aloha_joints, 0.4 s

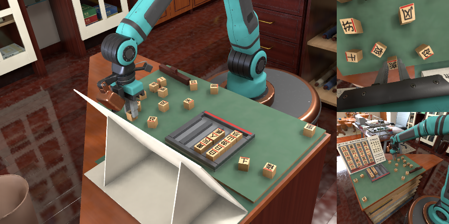R joints -15 12 108 0 60 -1, 704 178 749, 0 0 -100, -28 96 0, 25. Camera 1037 1113 1430, -37 -73 -58, -86 51 -9
[-0.270, 0.209, 1.888, -0.002, 1.044, -0.016, 0.23]

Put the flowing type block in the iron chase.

[-0.272, 0.187, 1.858, -0.002, 1.097, -0.014, 0.00]
